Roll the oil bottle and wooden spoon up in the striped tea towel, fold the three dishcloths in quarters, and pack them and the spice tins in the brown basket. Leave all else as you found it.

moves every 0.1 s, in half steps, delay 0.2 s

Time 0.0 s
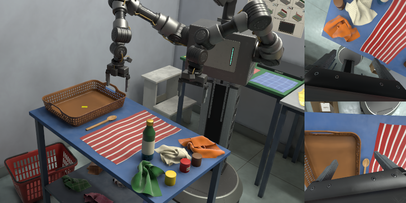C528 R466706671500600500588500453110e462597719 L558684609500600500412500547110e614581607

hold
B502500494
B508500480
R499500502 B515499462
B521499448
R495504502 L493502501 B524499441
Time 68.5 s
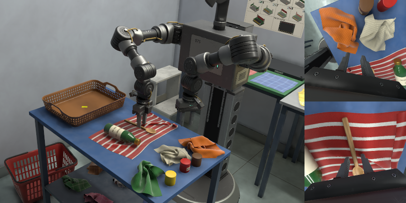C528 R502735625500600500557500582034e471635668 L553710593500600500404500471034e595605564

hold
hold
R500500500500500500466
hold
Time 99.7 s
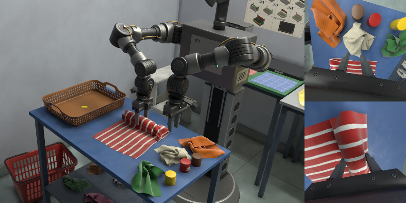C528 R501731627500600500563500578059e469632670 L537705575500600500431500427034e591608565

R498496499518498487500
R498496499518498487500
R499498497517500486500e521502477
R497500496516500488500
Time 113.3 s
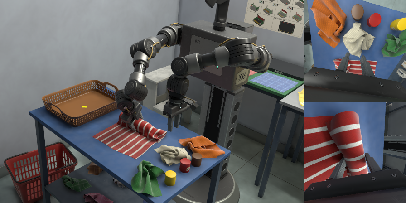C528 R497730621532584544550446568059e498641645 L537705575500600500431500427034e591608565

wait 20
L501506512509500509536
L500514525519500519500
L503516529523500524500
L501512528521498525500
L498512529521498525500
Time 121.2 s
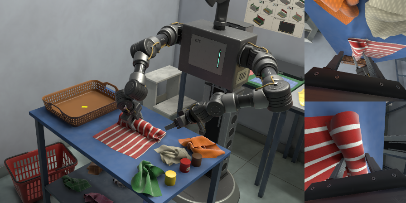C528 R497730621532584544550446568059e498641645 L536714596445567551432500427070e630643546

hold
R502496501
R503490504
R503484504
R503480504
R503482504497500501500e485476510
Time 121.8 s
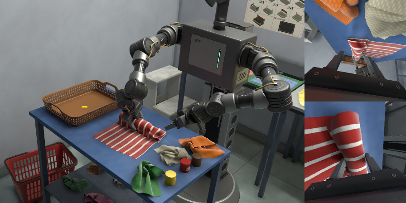C528 R497729621532584544550446568059e498640646 L536715596445567551432500427070e630643546

R504488505497500501490e484480512 L502500501
R506492510501500498490e492490507
R510496515506500497460e500500500
R509498512506500497460e503498499
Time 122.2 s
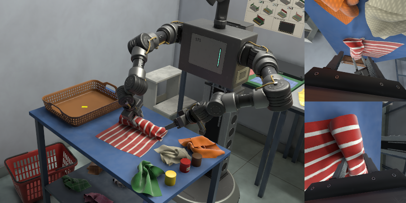C528 R498726622532585543550447568049e495636647 L537714597445567551432500427070e630642546

R506500506504500497490
R500504500499500502490 L500498500
R498508499497500501495
hold
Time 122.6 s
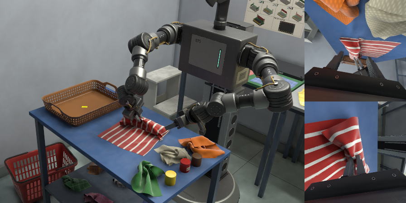C528 R499725624533583545549444567009e495635647 L537714596445567551432500427070e631643545

hold
hold
hold
hold
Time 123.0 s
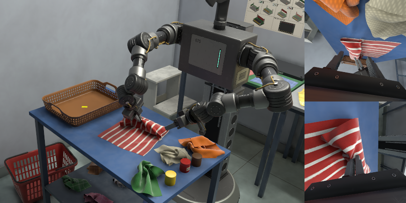C528 R499725623533583544549445567004e495635648 L537715597445567551432500427070e631643546

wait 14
R503502504
R504494505499500502500
R504490505498500504500
R504486505499500502490
R505484503497498501500 L500500500
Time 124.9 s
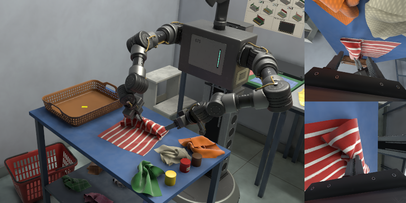C528 R499724624532584544550446567003e493634649 L537715596445567551432500427070e631643546

R504486505
R508486511496500503500
R509486516495500504500e464474528
R513486518493500505500e465470531 L499500502
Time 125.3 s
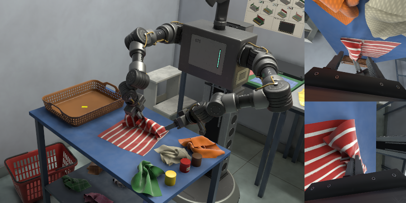C528 R500721625531585543550447569002e491630651 L537715596445567551432500427070e631643546

R515486519494500503500
R515486519494500503500
R514486517493500505500
R513488518493500505500
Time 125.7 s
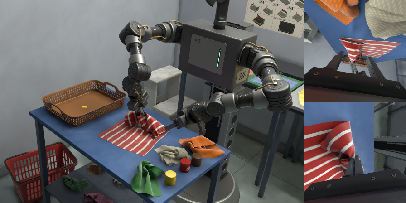C528 R503718629528588539552452571002e483625657 L536715597445567551432500427070e630643546

R514488521494500503500
R515494522495500504500
R517502523495500504500
R518506526494500503500
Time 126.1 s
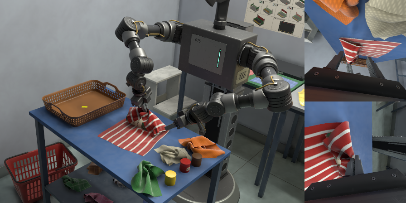C528 R506716633525591534553458573002e478622663 L536715597445567551432500427070e630643546

R520508527494500503500
R518508526494500503500
R516506525494500503500
R510504515
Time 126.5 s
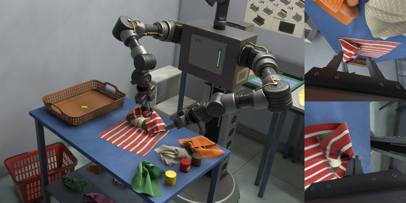C528 R510717638521593530555463575002e473622668 L536715596445567551432500427070e630643546

hold
hold
hold
hold
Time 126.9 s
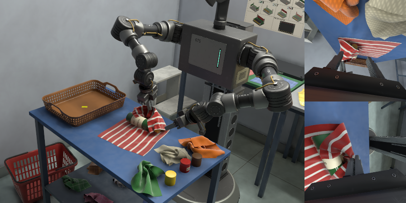C528 R512718641520594528555466576002e471623670 L536715596445567551432500427070e630643546

hold
R500508500498500504500
R499518497494502506500
R499522497493502505500
R498520499493500505500
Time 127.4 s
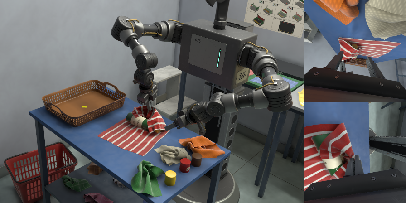C528 R512718641520594527555466576002e471623670 L536715597445567551432500427070e630643546

R498518499493500505500
R499518497494500503500
R498512499496500503500
hold
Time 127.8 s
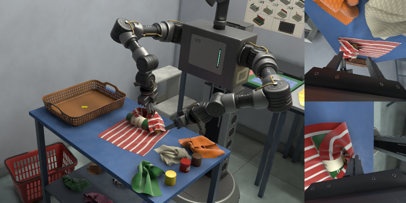C528 R512723640516596522557472577002e471626670 L536715596445567551432500427070e630643546

hold
hold
hold
R500500500500500500530
hold
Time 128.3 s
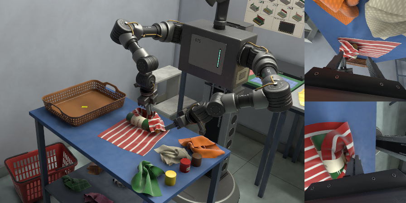C528 R511724640515597521557474578002e470627670 L536715596445567551432500427070e630643546

hold
R500496500
R496482498496500503500
R495468497493500505500
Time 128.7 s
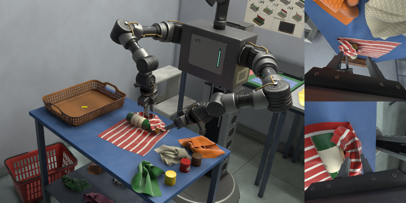C528 R511724640515597521557474578032e470627670 L536715596445567551432500427070e630643546

R493460496490500506500
R488462496490500506500e498458517
R477478488489500508500e497470514
R467494478488500509500
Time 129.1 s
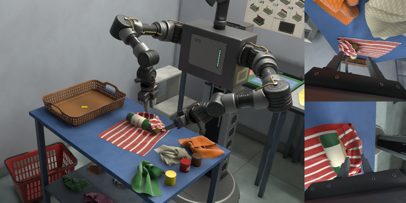C528 R510718639512598515558481579032e470622672 L536715596445567551432500427070e630643546

R461504472488500509500
R457504470488500509500
R458504473488500509500
R463502476488500509500
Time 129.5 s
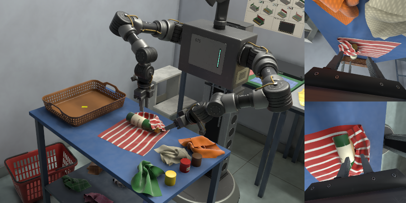C528 R503716634505600507559491580032e469618675 L536715596445567551432500427070e630643546

R476502485
R492500494496500503500
R500500500
hold
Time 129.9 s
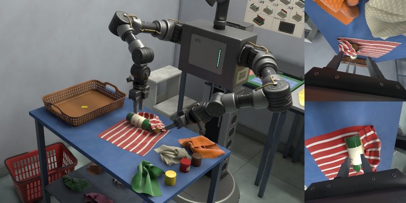C528 R496717630500600501559499580032e468618676 L536715597445567551432500427070e630643546

hold
R500500500
R501500498500500500540 L497502501505494496462
R504502497500500500540 L491504504511486488500
R504504497500500500540 L488506505516480483500
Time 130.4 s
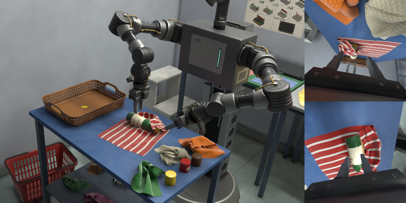C528 R496717630500600500559500580032e468618676 L536715596445567551432500427070e630643546

R504504497500500500527 L486508506518476483500
R504504497 L487508507518476483500
R505504498 L487506507517476482500
R505502498 L486506506517476482500
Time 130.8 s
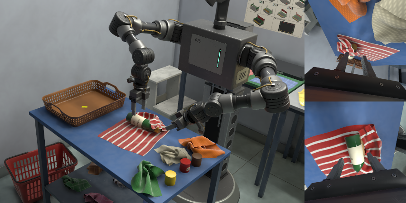C528 R497718630500600500559500580076e468619675 L534716597446567550443515419032e628644546

R504502497 L486508506518476483500
R504504497 L487508507518476483500
R505504498 L488506505517476482500
R505504498 L487506507517476482500
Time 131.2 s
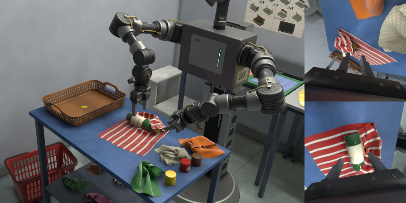C528 R498718629500600500559500580076e469620674 L531718599446568550462533414032e625647546

R504504497 L487508507518476483500
R504504497 L486508506518476483500
R505504498 L486506504516476483500
R506502497 L486508506517476482500e482502504
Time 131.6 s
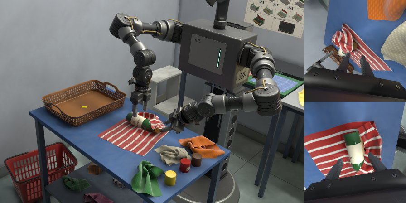C528 R499719629500600500559500580076e469620673 L528719600446569549483548414032e622649547

R505502498 L487508507518476483500
R504504497 L487506507518476483500
R504504497 L488508505517476482500
R504502497 L486508506517476482500
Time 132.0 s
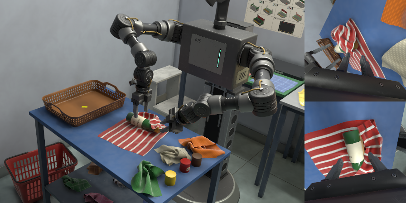C528 R500720628500600500559500580076e470621672 L525721601447569549505560420032e618650548

R504502497 L486506506518478483500
R504504497 L487506507518478483500
R505504496 L487508507517476482500
R506504497500498500500 L487508507516476483500
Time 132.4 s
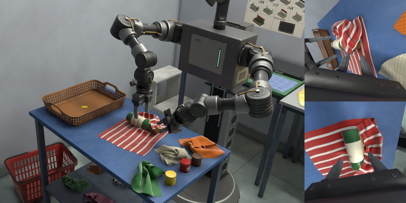C528 R501721627500600500559500580076e470622671 L522723602447570549527568432032e615653549

L488506505517476482500
R503502499 L491506504514482487500
hold
L497500501501498498500
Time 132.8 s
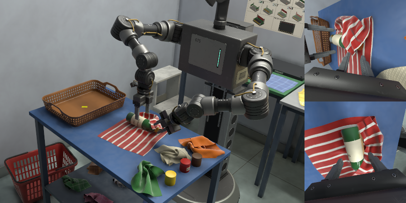C528 R502721627500600500559500581076e471622670 L520724604448571548548571448032e612655550

hold
R500500500
hold
R500502500
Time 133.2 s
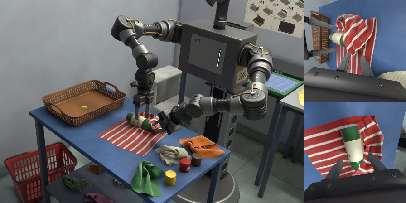C528 R502722627500600500559500581076e471622670 L519725604449571548552571452032e611656551

R500510500 L497506505
R500520500 L493510510
R499526502 L492514511
R499526502e499512497 L492514511
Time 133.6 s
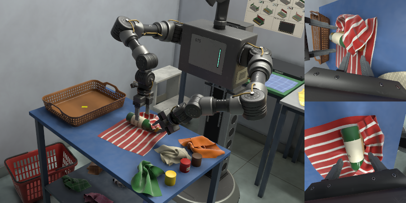C528 R502723627500600500559500581076e471623670 L518725605449571548552571452032e611656551

R502526501499502497500 L492514514
R503524499 L492512514
R500526500 L492512511
R500524500 L491512509499500502500
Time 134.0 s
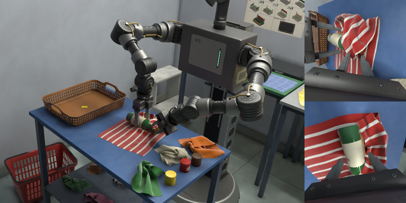C528 R502729627501600500559499581076e471627669 L517728607449571548552571452032e608659552

R501514503 L494508506
L498502504
R500500500
hold
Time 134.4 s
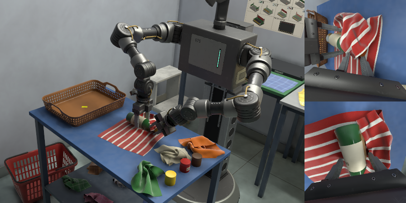C528 R502733627501600500559499580076e471631669 L515730609448571548551571451032e606661553

R500500500500500500460 L499500502500500500468
R500498500500500500460
R500498500500500500460
R500500500500500500460
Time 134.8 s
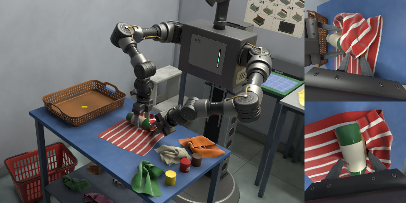C528 R502733627501600500559499580074e471631669 L515730609448571548551571451024e606661553

R500500500499500502490
R500500500499500502490
R500500500500500500490
hold
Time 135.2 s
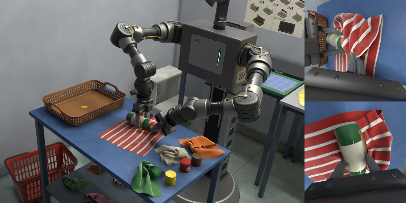C528 R502733627500600500559500581057e471631669 L515730609448571548551571451002e606661553

hold
hold
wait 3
L504488497
L507476495e506480494
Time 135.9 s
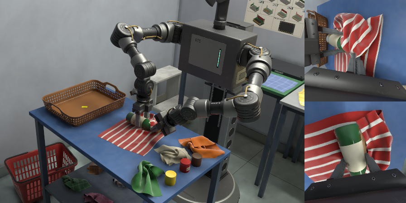C528 R502733627501600500559500581057e471631669 L515730609448571548551571451002e606661553

L507470495501500498500e506472492
L508470498
L509472496
L509474496
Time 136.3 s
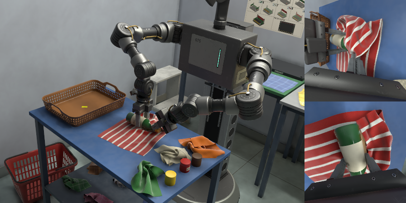C528 R502733627501600500559500581057e471631669 L516725608448571548552571452002e607657552

L523482508495500493500
L536492522487500486500
L544496528484502483500
L544496528484502483500
